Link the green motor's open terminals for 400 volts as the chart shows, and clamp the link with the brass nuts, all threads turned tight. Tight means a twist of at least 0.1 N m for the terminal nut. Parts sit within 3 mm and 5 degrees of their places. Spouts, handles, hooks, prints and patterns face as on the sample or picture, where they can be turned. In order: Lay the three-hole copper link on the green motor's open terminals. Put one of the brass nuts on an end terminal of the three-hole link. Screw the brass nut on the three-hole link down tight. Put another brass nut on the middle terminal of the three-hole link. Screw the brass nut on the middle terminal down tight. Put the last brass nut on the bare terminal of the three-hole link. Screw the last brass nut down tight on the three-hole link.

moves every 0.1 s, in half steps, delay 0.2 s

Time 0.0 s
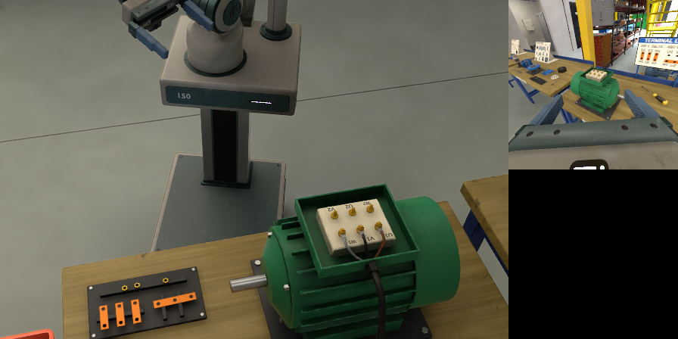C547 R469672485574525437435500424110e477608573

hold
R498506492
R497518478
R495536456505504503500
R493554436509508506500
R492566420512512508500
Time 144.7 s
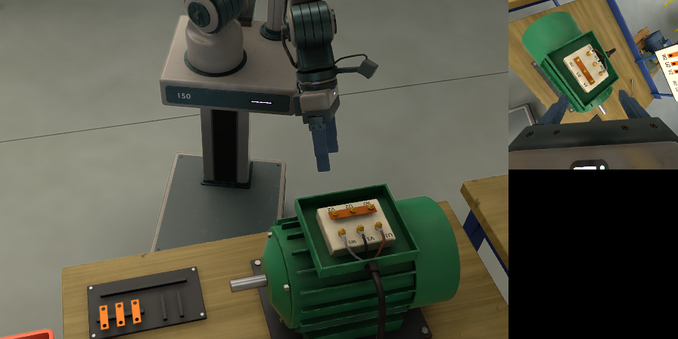C547 R534692429521585452474457414090e504617539

hold
hold
hold
hold
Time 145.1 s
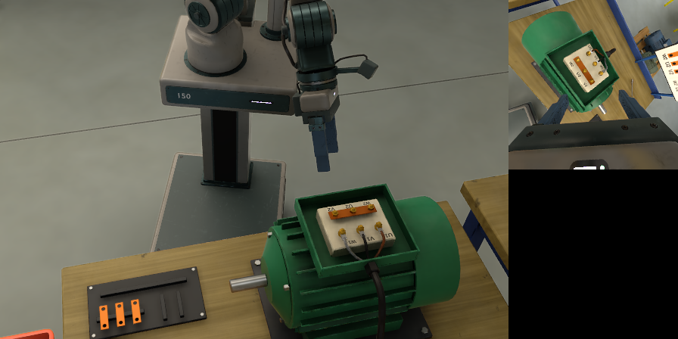C547 R534692429521585452474457413090e504617539

hold
hold
hold
hold
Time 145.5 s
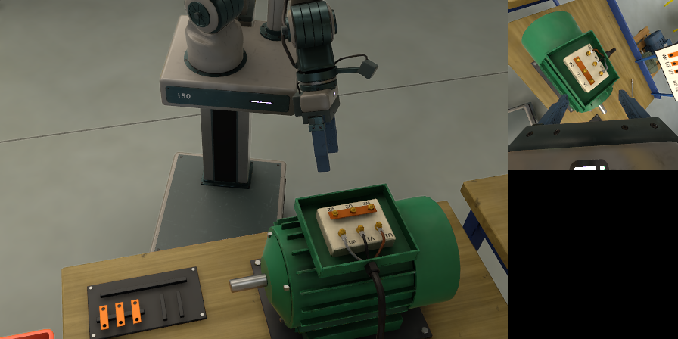C547 R534692429521585452474457413090e504617539

done
